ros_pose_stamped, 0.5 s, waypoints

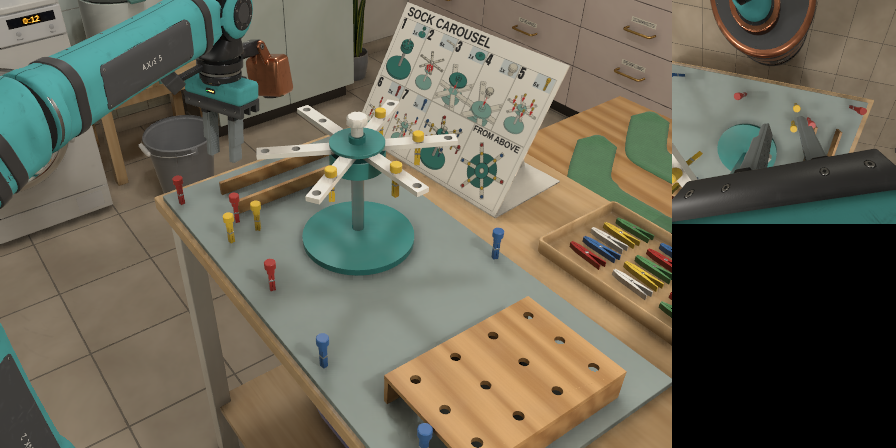R 374 361 221, -9 -9 -99, -66 75 -1, 35. Camera 297 -625 807, 20 77 -61, 96 -27 -3
pose: {position: {x: 0.3741, y: 0.3608, z: 0.2208}, orientation: {x: 0.353, y: -0.933, z: 0.024, w: 0.058}}
gripper: {position: 0.0354}

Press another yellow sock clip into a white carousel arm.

pose: {position: {x: 0.3630, y: 0.3951, z: 0.1608}, orientation: {x: 0.722, y: -0.691, z: 0.027, w: 0.026}}
